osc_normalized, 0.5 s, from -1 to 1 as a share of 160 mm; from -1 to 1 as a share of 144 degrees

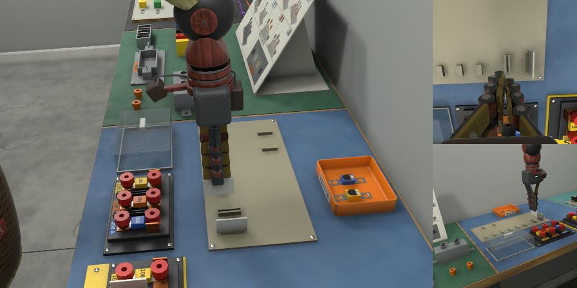R 586 91 94, 2 1 -100, 22 -97 0, 2. Camera 696 -511 583, -15 81 -57, 99 15 -4

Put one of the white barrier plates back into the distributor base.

[-0.677, 0.056, 0.040, 0.004, -0.028, 0.000, 1.00]
